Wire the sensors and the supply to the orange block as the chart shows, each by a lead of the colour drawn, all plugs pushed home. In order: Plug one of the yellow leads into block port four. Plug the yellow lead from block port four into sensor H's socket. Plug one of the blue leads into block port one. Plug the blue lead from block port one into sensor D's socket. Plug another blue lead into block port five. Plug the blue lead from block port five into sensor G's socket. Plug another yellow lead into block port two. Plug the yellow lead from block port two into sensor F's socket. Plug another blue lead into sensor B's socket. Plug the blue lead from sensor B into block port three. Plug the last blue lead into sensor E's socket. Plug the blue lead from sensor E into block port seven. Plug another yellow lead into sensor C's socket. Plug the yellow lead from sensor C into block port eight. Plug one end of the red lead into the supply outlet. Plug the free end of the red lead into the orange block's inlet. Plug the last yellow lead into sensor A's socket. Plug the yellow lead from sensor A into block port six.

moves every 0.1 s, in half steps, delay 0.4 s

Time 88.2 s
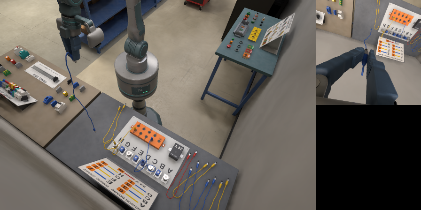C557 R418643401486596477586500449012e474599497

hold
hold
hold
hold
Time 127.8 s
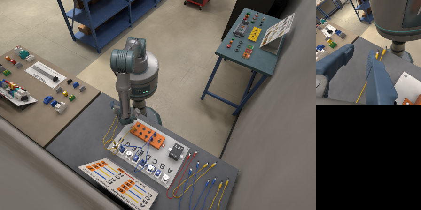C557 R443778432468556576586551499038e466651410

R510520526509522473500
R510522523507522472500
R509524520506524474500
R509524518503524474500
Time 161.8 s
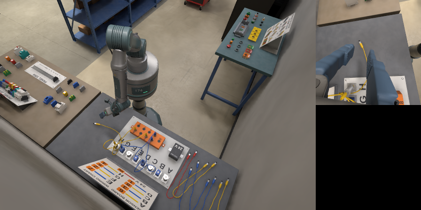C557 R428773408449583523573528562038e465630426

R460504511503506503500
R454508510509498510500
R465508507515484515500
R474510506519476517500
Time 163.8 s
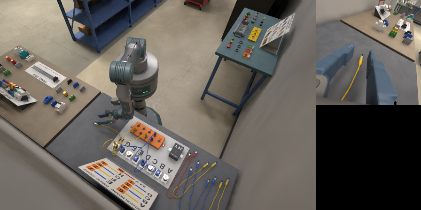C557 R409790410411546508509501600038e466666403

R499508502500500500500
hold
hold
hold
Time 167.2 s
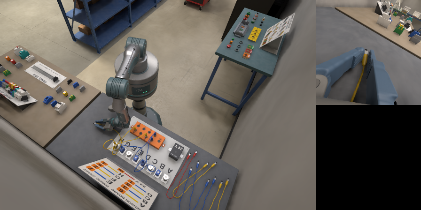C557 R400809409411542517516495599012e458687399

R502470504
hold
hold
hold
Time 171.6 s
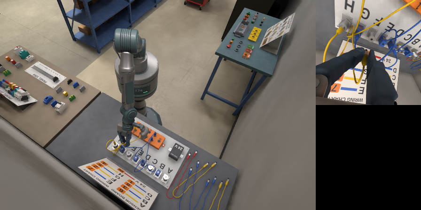C557 R468779352488590459590493458011e477637419

hold
R502498503
hold
hold
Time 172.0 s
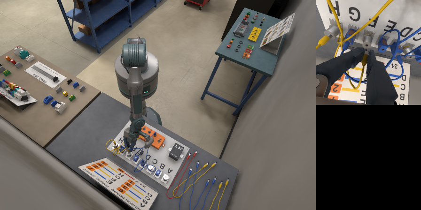C557 R471790349480590460586497449011e481644414

R499510503
R499520503497500499500
R499520503
R499514503
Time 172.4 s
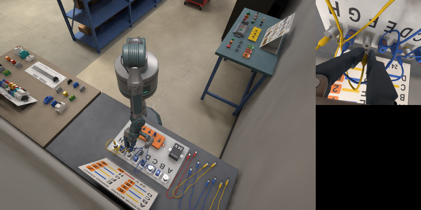C557 R471789349480590460586496449011e481644414

R499508503
R499506503
R502506503
R502506503
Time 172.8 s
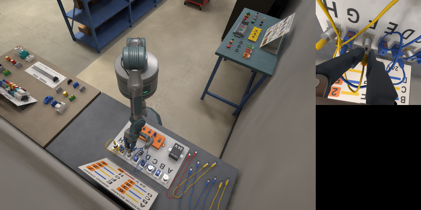C557 R471793349480589459586496449011e481647412

hold
hold
hold
R501506502
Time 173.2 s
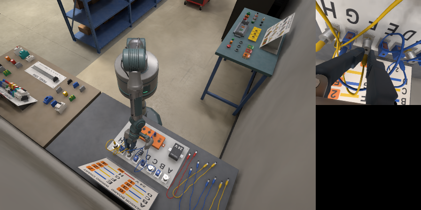C557 R471795349480589459586496449011e481649411

R501512502
R501516502
R501516502
R500518500
R500518500
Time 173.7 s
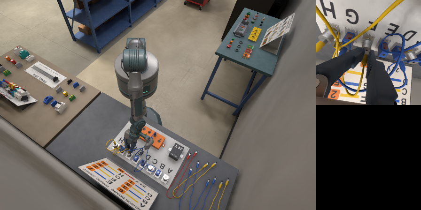C557 R471795349480589459586496449011e481650411

hold
hold
R501510502
R502506503
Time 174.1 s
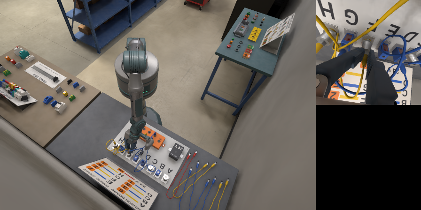C557 R471797349480589459586496449011e482651410

R502502503
R502500503
R500498504
hold
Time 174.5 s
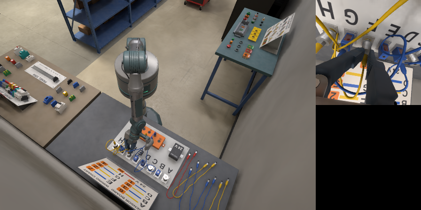C557 R471797349480589459586496449011e482651410

hold
hold
R502498503500500500510
hold
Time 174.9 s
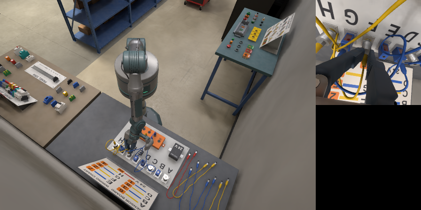C557 R471797349480589459586496449011e481650410

hold
hold
hold
R502496503
R506490506
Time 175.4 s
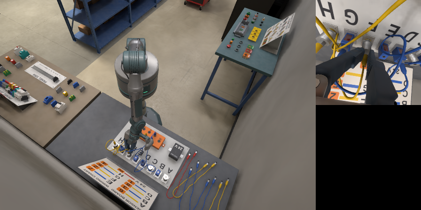C557 R471797349480589459586496449022e481650410

R512474512
R513456518499498498500
R511434526500496488500
R508426533504498479516
R501442525507500480500
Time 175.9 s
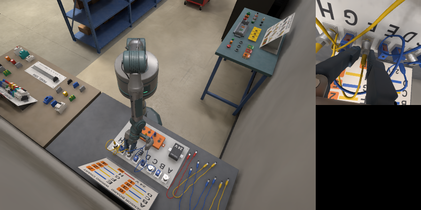C557 R472796349480589459586496449021e482649412

R499468514507500484500
R498486508504500488500
R496488509505500490500
R496484512504500491500
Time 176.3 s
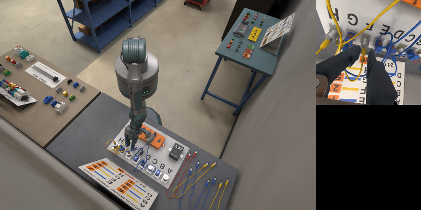C557 R474783354489591460586488450027e479636420

R500480507502500487500
R501480506502500487500
R496484509505500490500
R494486513506500491500
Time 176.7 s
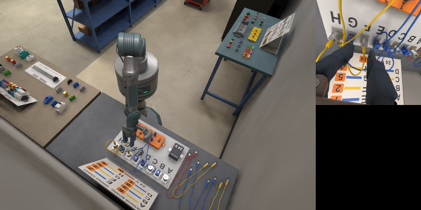C557 R474779355497593464585483449037e475633422

R496486512506500491500
R489480516511500487500
R473466533520502471500
R456458550531502462500
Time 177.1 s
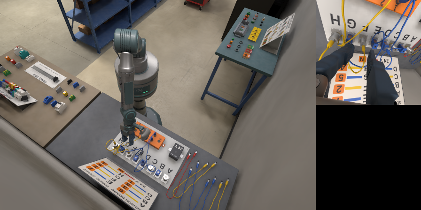C557 R473776356504594466583477449037e472631425

R443464561539502460500
R440476567544500461500
R442486566547498466500
R441490566550496470500
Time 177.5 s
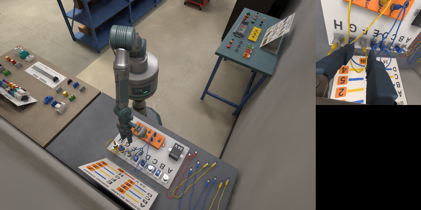C557 R470771360518595475579471445037e463628428

R444494566552494474500
R443494565554492478500
R444494562555490482500
R444494560556488484500
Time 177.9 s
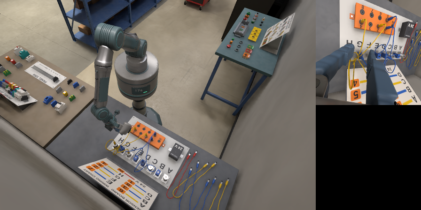C557 R457766373542591504571470436037e448634426

R448494558557488487500
R452494555550492490500
R457496548532500493500
R467498536515504496500
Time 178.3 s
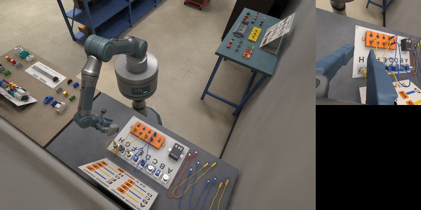C557 R445765385553576538571484431037e437649420

R483496520504504499500
hold
hold
hold
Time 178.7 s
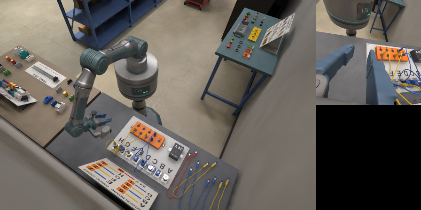C557 R435764395557558559572499431037e430659417

hold
R501498504
B502502500
B505505500
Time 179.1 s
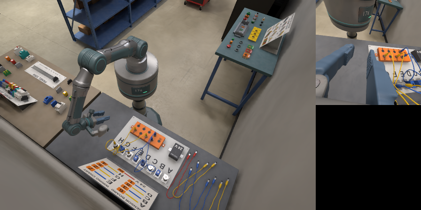C557 R434764396557557559572500430037e430659417

B510510500
B515515500
B520519500
B525523500
B529528500
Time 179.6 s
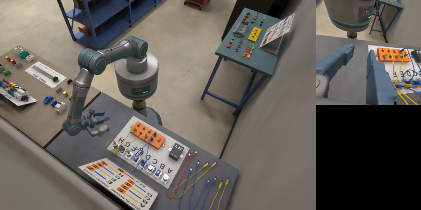C557 R435764395557557559572500430037e432659416

B533532500
B537535501
B541539501
B544542500
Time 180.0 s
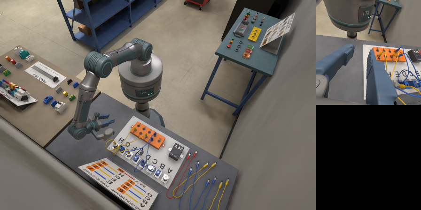C557 R446764389557557559572500430037e444659409

B546545500
B549547500
B551550501
B553552501
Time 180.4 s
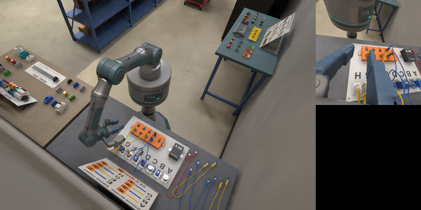C557 R464764378557557559572500430037e463659397

B554553500
B556553500
R500498503 B556554500
B556554501
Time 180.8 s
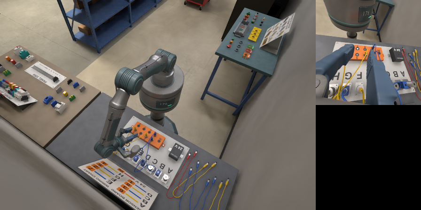C557 R489764363557557559572500430037e488659382

B556553500
B555553500
B554552500
B552550501
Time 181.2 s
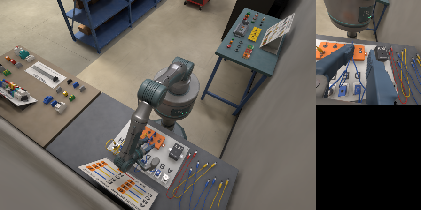C557 R516764346557557559572500430037e515659366

B550548501
B547546500
B545543500
B542540500
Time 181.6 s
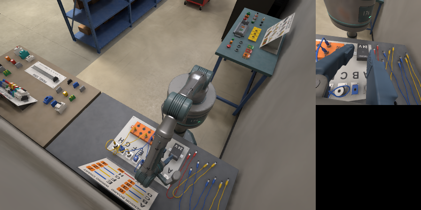C557 R543764330557557559572500430037e541659350

B538537500
B534533500
B530529501
B526525501
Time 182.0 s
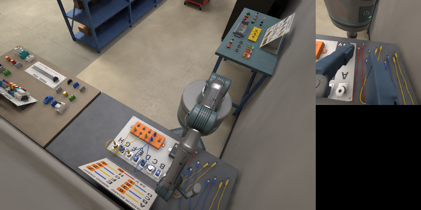C557 R566764317557557559572500431037e564659336

B522521500
B517516500
B512512500
B507507500
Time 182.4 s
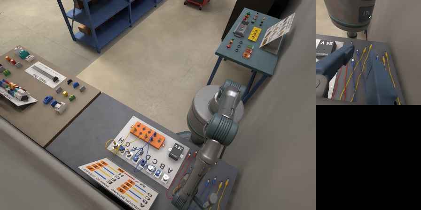C557 R582764307557557559572500431037e579659327

hold
hold
hold
hold
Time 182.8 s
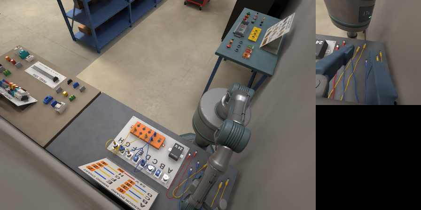C557 R590764302557557559572500431037e585659323

hold
hold
hold
R520506498500496500500
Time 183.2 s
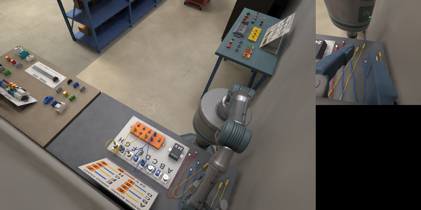C557 R590764302557557559572500431037e586659323

R537518492503490497500
R543544490507484493500
R534566493509484489500
R524582498510486487500
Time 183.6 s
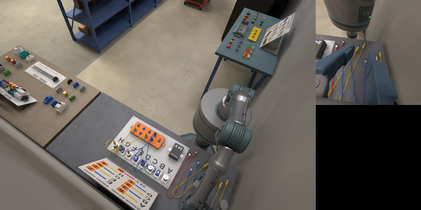C557 R590764302557557559572500431037e586660323

R517584502509488486500
R512586504508490487500
R509584504506492490500
R506570504502494495500
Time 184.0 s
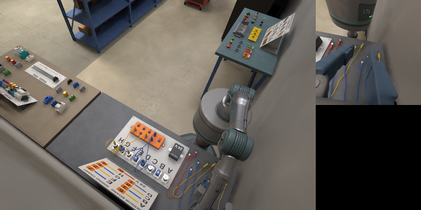C557 R598775300553551568579499439037e590675315

R503550503
R503524503
hold
R502498501
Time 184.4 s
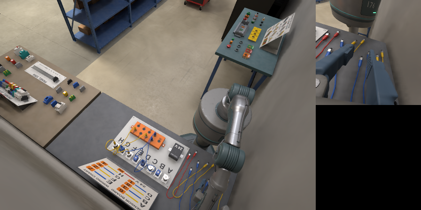C557 R600793299552542574583495444037e591696311

hold
hold
R507510517500500500483
R513524529
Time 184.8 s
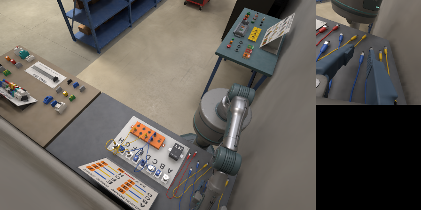C557 R600798300552542574583495445037e591699311

R518532536
R518530532499500498500
R513528521
R505526509
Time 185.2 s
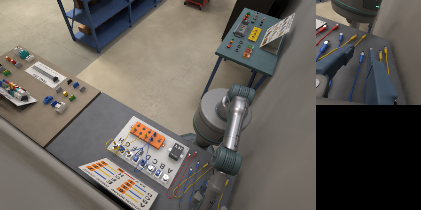C557 R601799301552542574583495445030e591700311

R500520502
R500516502
R501510504
R499506504
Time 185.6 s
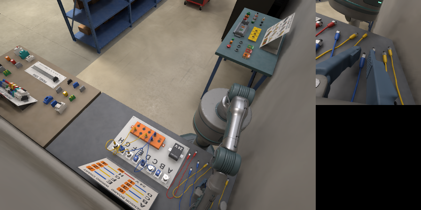C557 R603806306552542574583494445020e591703311

R499502504
hold
R499502504500500502479
hold
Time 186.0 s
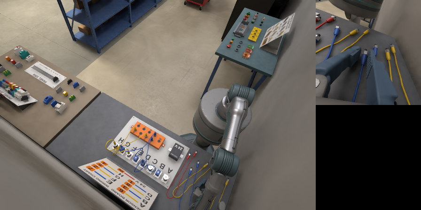C557 R603809306552542574583494445020e591706311

hold
hold
hold
hold
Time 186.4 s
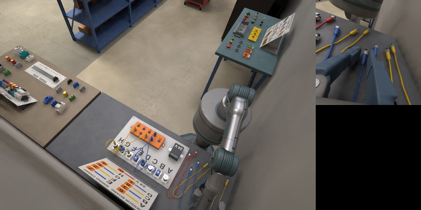C557 R603809306553541574583494444013e591706311

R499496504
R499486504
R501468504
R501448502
